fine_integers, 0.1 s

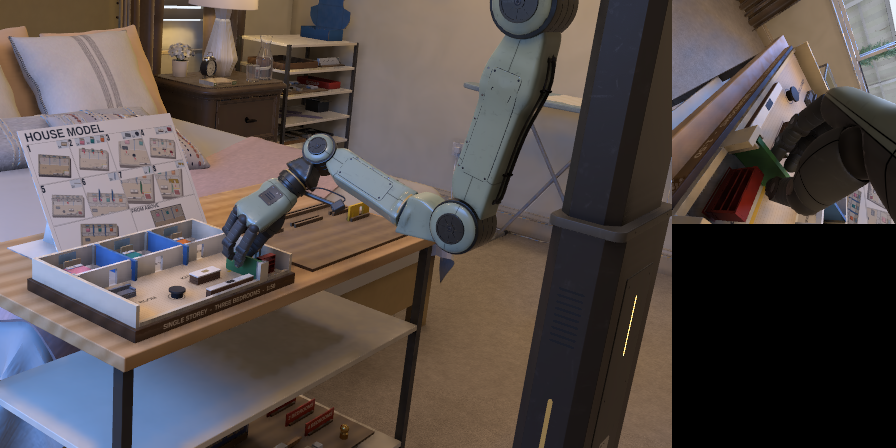R 561 142 66, 43 6 -90, -4 100 4, 17, tips 19 38 149, 31 74 150, 8 74 150, -13 49 79. Base. Camera -541 1330 658, 57 -77 -30, -78 -61 10
56148,14249,6626,-459,26941,717,1680,1944,3818,14883,3125,7375,15004,786,7440,14988,-1333,4861,7918,0,0,0

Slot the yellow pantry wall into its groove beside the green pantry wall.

56350,13365,9017,-183,26805,838,1987,1942,3704,14885,3025,7570,15004,783,7453,14985,-1332,4879,7916,18,0,1
